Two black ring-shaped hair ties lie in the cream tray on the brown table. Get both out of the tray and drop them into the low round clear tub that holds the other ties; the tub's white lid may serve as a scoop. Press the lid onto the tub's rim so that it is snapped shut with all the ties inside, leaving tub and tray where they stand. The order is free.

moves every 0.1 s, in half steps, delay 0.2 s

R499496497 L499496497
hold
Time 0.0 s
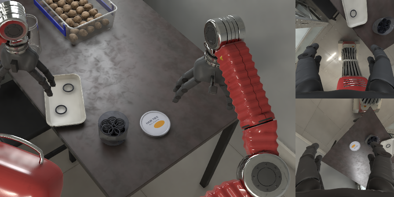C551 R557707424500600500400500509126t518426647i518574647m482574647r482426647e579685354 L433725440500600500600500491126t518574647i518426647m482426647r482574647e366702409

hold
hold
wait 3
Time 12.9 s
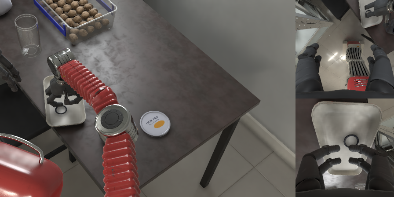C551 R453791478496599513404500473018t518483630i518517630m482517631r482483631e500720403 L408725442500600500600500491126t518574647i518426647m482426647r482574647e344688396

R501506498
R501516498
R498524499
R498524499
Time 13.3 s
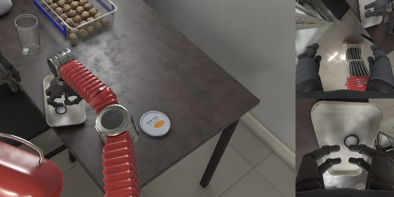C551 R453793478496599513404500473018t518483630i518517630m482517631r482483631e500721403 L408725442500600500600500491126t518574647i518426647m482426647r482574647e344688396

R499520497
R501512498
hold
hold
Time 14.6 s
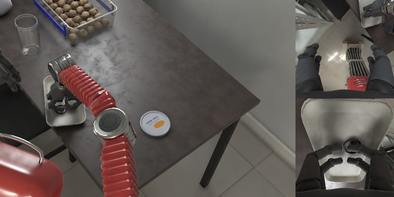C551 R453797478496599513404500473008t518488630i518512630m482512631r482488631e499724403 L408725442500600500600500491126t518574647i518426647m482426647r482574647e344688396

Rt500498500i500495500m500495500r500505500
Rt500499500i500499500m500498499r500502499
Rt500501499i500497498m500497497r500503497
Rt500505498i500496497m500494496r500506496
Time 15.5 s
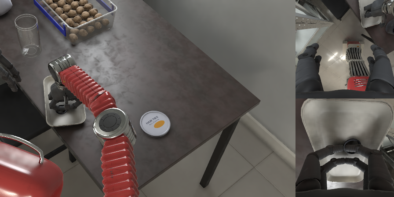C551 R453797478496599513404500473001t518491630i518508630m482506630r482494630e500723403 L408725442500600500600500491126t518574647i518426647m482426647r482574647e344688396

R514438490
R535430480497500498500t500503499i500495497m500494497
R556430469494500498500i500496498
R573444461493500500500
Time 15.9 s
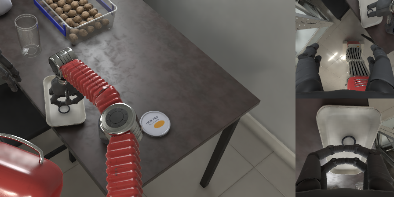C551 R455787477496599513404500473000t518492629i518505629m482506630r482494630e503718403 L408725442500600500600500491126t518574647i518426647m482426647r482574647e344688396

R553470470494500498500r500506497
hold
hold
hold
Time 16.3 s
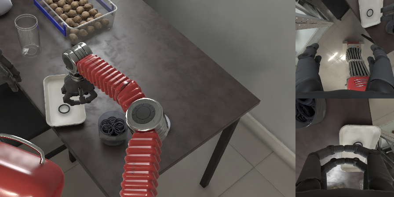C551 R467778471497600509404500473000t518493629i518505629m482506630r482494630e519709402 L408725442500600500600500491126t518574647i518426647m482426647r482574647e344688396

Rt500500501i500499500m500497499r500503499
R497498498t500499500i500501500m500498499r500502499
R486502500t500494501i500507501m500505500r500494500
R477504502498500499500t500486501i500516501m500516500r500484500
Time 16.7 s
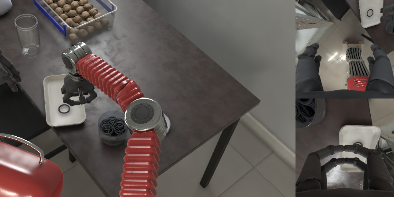C551 R466779471498600509404500473000t518492630i518506630m482506630r482494630e518709402 L408725442500600500600500491126t518574647i518426647m482426647r482574647e344688396

R472508503496500500500t500482501i500520501m500521500r500479500
R469510504496500500500
R468514505496500500500
R470516507497500498500m500503500r500497500
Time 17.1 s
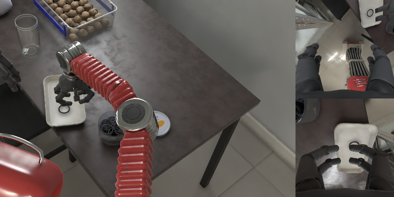C551 R461781472498600507404500473028t518477631i518521631m482521630r482479631e513711403 L408725442500600500600500491126t518574647i518426647m482426647r482574647e344688396

R472520503497500498500
R475522503
R480526501498500499500
R486526503
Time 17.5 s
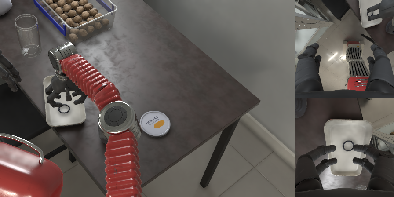C551 R454786473499600503404500473038t518473631i518527631m482527630r482473631e500717403 L408725442500600500600500491126t518574647i518426647m482426647r482574647e344688396

R492522502
R496516500
R501506498500500500500
hold
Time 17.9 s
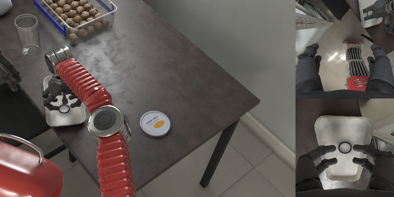C551 R452791474499600503404500473038t518473631i518527631m482527630r482473630e495721403 L408725442500600500600500491126t518574647i518426647m482426647r482574647e344688396

hold
R498506499
R498516499
R498524499
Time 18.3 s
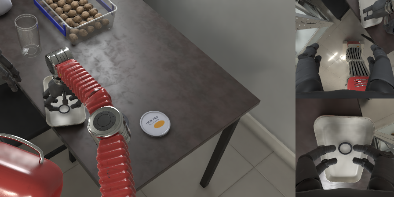C551 R453792474499600502404500473038t518473631i518527631m482527630r482473630e495722402 L408725442500600500600500491126t518574647i518426647m482426647r482574647e344688396

R500526500
R499520497
R499512497
R501502498
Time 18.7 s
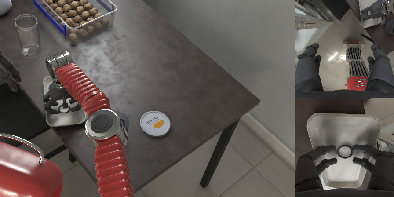C551 R452798474499600502404500473038t518473631i518527631m482527630r482473630e494726402 L408725442500600500600500491126t518574647i518426647m482426647r482574647e344688396

hold
hold
Rt500503500i500499500m500498500r500502500
Rt500507500i500496500m500495500r500505500
Rt500506500
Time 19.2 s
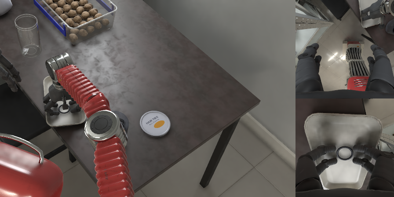C551 R452798474499600502404500473037t518473630i518527630m482527630r482473630e493726402 L408725442500600500600500491126t518574647i518426647m482426647r482574647e344688396

Ri500496501m500495500r500505500
Ri500496501m500495500r500505500
Ri500496501
Rt500501501i500496501
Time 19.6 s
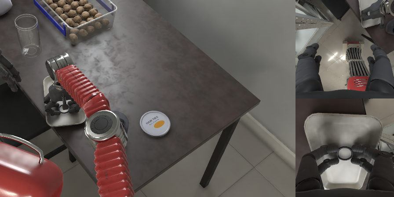C551 R452798474499600502404500473027t518479630i518523630m482522630r482478630e493726402 L408725442500600500600500491126t518574647i518426647m482426647r482574647e344688396

Rt500498501i500500501
Rt500500499i500498500m500497499r500503499
Rt500502499i500495498m500494497r500506497
Rt500502499
R503490499
R503476499
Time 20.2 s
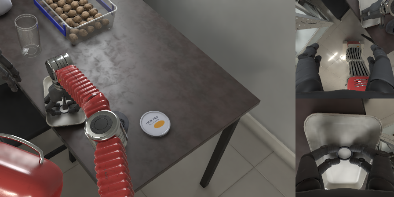C551 R452798473499600502404500473024t518480630i518519630m482519630r482480630e494726402 L408725442500600500600500491126t518574647i518426647m482426647r482574647e344688396

R507454497i500496498
R512438489
R530426479
R548428469
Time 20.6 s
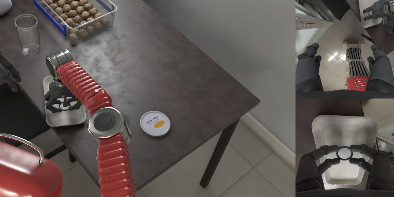C551 R453792473500600502404500473024t518480630i518519630m482519630r482480630e496723403 L408725442500600500600500491126t518574647i518426647m482426647r482574647e344688396

R569440459497500501500m500495498
R579462451
R590480446
R588494445
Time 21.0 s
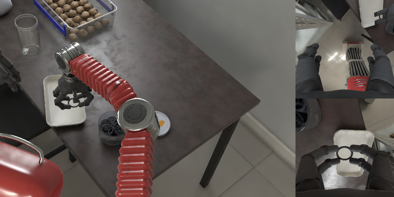C551 R467778465499600502404500473024t518480630i518519630m482519630r482480630e521709402 L408725442500600500600500491126t518574647i518426647m482426647r482574647e344688396

R587498447496500500500
R576500452
R564504460
R548510469e544496480
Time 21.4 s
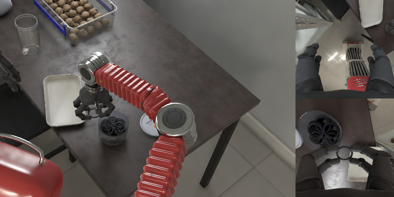C551 R485778454499600501404500473024t518480630i518519630m482519630r482480630e542706395 L408725442500600500600500491126t518574647i518426647m482426647r482574647e344688396

R532512480498500499500
R516510489
R506506494
hold
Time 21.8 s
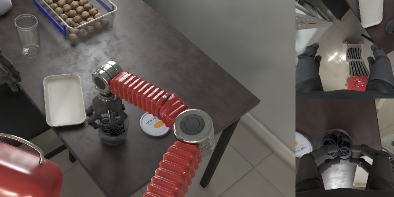C551 R492780449500600500404500473024t518480630i518519630m482519630r482480630e549705392 L408725442500600500600500491126t518574647i518426647m482426647r482574647e344688396

hold
hold
R500496500t500501499i500498499m500497499r500503499
R500494500t500500499i500499500m500499500r500501500
Rt500499500i500501500m500501500r500499500
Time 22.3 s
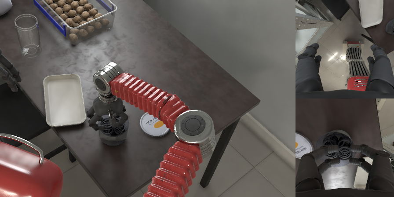C551 R492781449500600500404500473024t518480630i518519630m482519630r482480630e549705392 L408725442500600500600500491126t518574647i518426647m482426647r482574647e344688396

R499490497
R501480498t500498501i500502500m500502500r500498500
R506466502t500497500i500503500m500503500r500497500
R523452508t500494500i500506500m500507500r500494500
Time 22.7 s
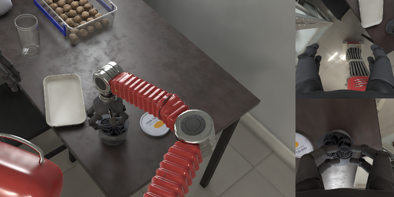C551 R492779449500600500404500473026t518479630i518520630m482520630r482480630e549705391 L408725442500600500600500491126t518574647i518426647m482426647r482574647e344688396

R545446515t500491501i500509500m500510500r500491500
R573462523t500490504i500511503m500512503r500489503
R589486529t500489508i500512508m500512507r500488507
R600496533t500491509i500511509m500510509r500490509
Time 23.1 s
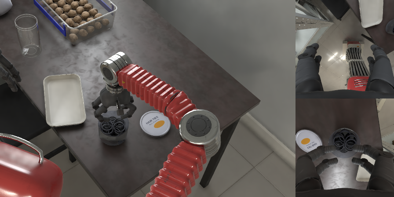C551 R501770452500600500404500473043t518470631i518528631m482529631r482471631e553702389 L408725442500600500600500491126t518574647i518426647m482426647r482574647e344688396

R600498533t500495506i500507507
R601502535
R595512533
R573538523t500498501
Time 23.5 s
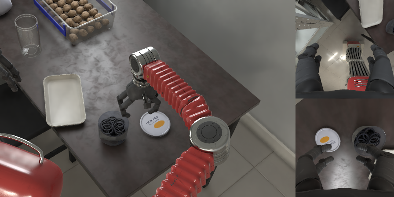C551 R523770459499600500404499473062t518461640i518539640m482539640r482461640e559705386 L408725442500600500600500491126t518574647i518426647m482426647r482574647e344688396

R548560514t500500499
R526564507t500500499
R511552502t500501500e500522504
R503536499e498512503
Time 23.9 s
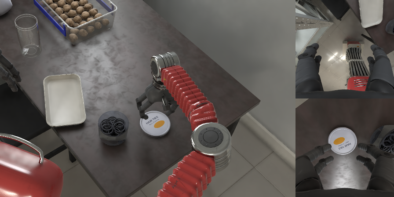C551 R534780463499600500404499473063t518461640i518539640m482539640r482461640e560710386 L408725442500600500600500491126t518574647i518426647m482426647r482574647e344688396

R501524498
hold
R499502497
hold
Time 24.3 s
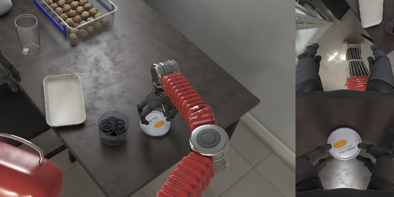C551 R535788463500600500404500473062t518461640i518539640m482539640r482461640e560713386 L408725442500600500600500491126t518574647i518426647m482426647r482574647e344688396

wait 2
Rt500495503i500504503m500505503r500495503
Rt500483507i500516507m500516507r500484507
Rt500473507i500527507m500523508r500477507
Rt500472503i500527504m500528504r500472504
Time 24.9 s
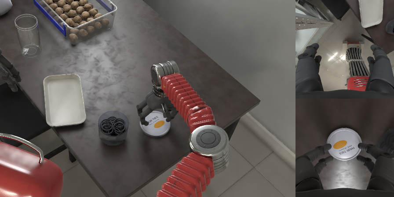C551 R535788463500600500404500473074t518455644i518545643m482545643r482455643e560714386 L408725442500600500600500491126t518574647i518426647m482426647r482574647e344688396

Rt500483500i500519500m500520500r500480500
Rt500491499i500509499
Rt500496499r500496499
hold
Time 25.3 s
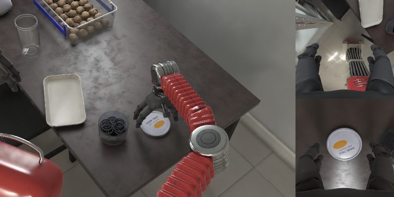C551 R535788463500600500404500473126t518428647i518573647m482573647r482428647e560714386 L408725442500600500600500491126t518574647i518426647m482426647r482574647e344688396

Rt500500499
R501500498t500506500i500497500m500497500r500503500
R501508498i500495500m500495500r500506500
R501518498i500495500
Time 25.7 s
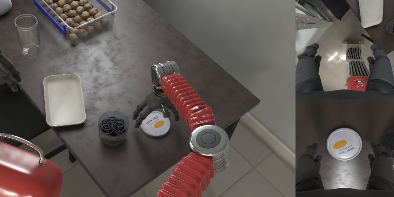C551 R535788463500600500404500473126t518427646i518573647m482573646r482427646e560714386 L408725442500600500600500491126t518574647i518426647m482426647r482574647e344688396

R501524498t500505501i500493502m500492502r500507502
R499524497t500499500i500501500m500499500r500501500
R499518497t500500501i500497501m500497501r500504501
R498508499t500508502i500486502m500486502r500515502
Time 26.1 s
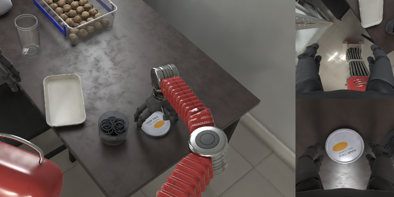C551 R535793463500600500404500473117t518433647i518567648m482566648r482434648e560716387 L408725442500600500600500491126t518574647i518426647m482426647r482574647e344688396

R500502500t500500499i500501499m500502499r500498499
hold
Ri500508498m500509498r500491498
Rt500498500m500504499r500493499
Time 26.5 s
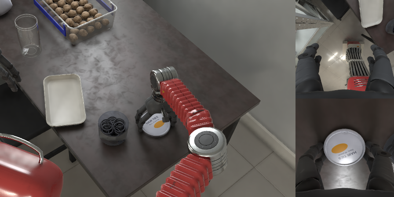C551 R535794464500600500404500473111t518436648i518562648m482562648r482438648e560717387 L408725442500600500600500491126t518574647i518426647m482426647r482574647e344688396

Rr500496499
Rt500503500i500500499m500499500r500501500
Rt500507500i500496500m500496500r500506500
Rt500510500i500493500m500492500r500509500
Rt500509500i500490500m500490500r500511500
Ri500495500m500495500r500506500
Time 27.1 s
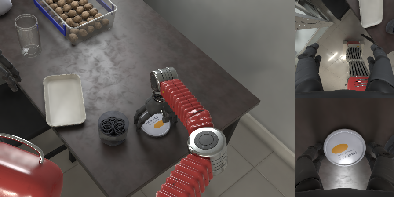C551 R535795464500600500404500473117t518435647i518567646m482567647r482432646e560717387 L408725442500600500600500491126t518574647i518426647m482426647r482574647e344688396

Rt500494500i500495500m500501500r500505500
Rt500503502i500488502m500487502r500512502
Rt500516502i500470501m500469501r500529501
Rt500530501i500455497m500453496r500546496
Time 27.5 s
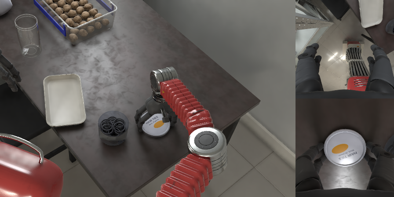C551 R535795463500600500404500473106t518439646i518561646m482561646r482440646e560717387 L408725442500600500600500491126t518574647i518426647m482426647r482574647e344688396

R501492498t500529500i500454496m500454495r500548495
R499482497
R497462498
R495446497m500456496
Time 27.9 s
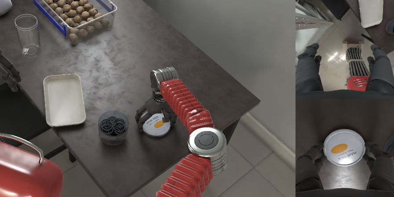C551 R535794463500600500404500473101t519440647i518557647m482557647r482441646e560716387 L408725442500600500600500491126t518574647i518426647m482426647r482574647e344688396

R488430492503500499500i500456496m500457496r500546496
R475418487504500500500t499527501i500458497m500458497r500545497
R456426476506500502500t499526501i500459497m500459497r500544497
R433444467509500504500
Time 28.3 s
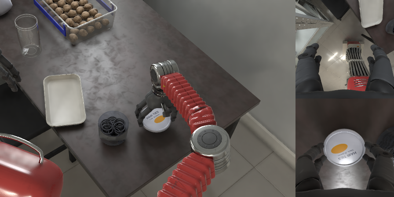C551 R533782463500600502404500473101t519440647i518557647m482557647r482441646e561710385 L408725442500600500600500491126t518574647i518426647m482426647r482574647e344688396

R421468461511500505500t500525500i500460497m500460497r500542497e511472486
R413486458511500505500t500524501i500461498m500461498
R417498459509500504500r500541498
R423498460509500504500i500462498m500462498
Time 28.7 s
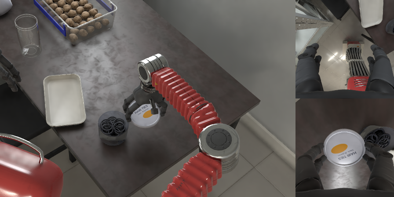C551 R519772456498600509404500473101t519440647i518557647m482557647r482441646e564704382 L408725442500600500600500491126t518574647i518426647m482426647r482574647e344688396

R436498466509500504500
R448500474508500503500
R463502481505500503500
R476504489
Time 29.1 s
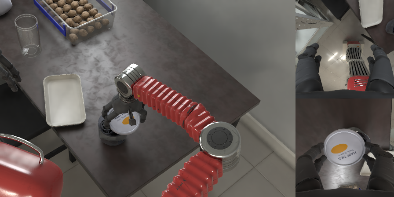C551 R503773449496599516404500473101t519440648i518558647m482557647r482441646e563702382 L408725442500600500600500491126t518574647i518426647m482426647r482574647e344688396

R488502492
hold
hold
hold
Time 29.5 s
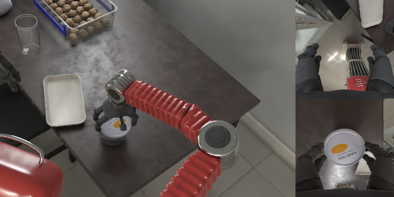C551 R499774447495598518404500473101t519440648i518558647m482557647r482441646e562702382 L408725442500600500600500491126t518574647i518426647m482426647r482574647e344688396

R498506503
R496512507
R497510508
R498504506
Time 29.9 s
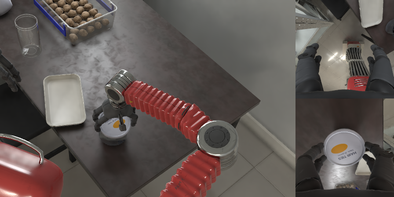C551 R498775447495598518404500473101t519440648i518558647m482557647r482441646e562703383 L408725442500600500600500491126t518574647i518426647m482426647r482574647e344688396

R498500506503500499500
R496498507
R497498508498500499500
R498500506496500500500
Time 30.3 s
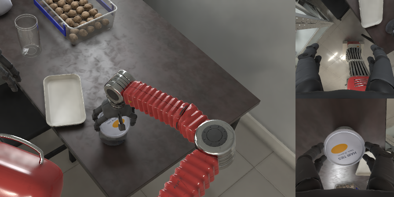C551 R498776450495598519404500473101t519440648i518558647m482557647r482441646e561704384 L408725442500600500600500491126t518574647i518426647m482426647r482574647e344688396

R498502506491500496500
R497504505486500496500
R497504505484500495500
R498504506484500495500
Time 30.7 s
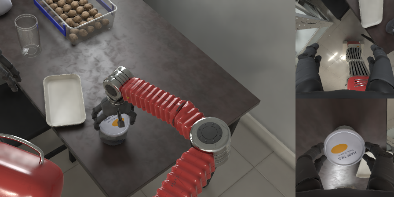C551 R498777451497599513404500473101t519440648i518558647m482557647r482441646e558704386 L408725442500600500600500491126t518574647i518426647m482426647r482574647e344688396

R498504503488500497500
R499502502489500498500
R499502502
R499502502498500499500
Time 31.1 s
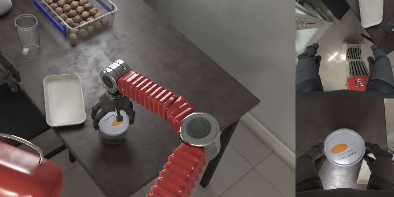C551 R497779452499600501404500473101t519440648i518558647m482557647r482441646e552706391 L408725442500600500600500491126t518574647i518426647m482426647r482574647e344688396

R500504500t499523501i501463498m501462498r501541498
R501508498
R501512498
R501518498i501463498m501462498r501541498
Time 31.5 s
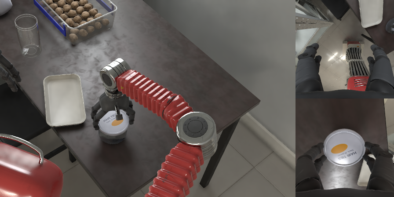C551 R497779452500600501404500473101t519440647i518558647m482557647r482441646e551706391 L408725442500600500600500491126t518574647i518426647m482426647r482574647e344688396

R501522498498500499500i501463498m501463498r501541498e496504502
R501524498i501463498m501463498r501541498
Rr500540498
hold
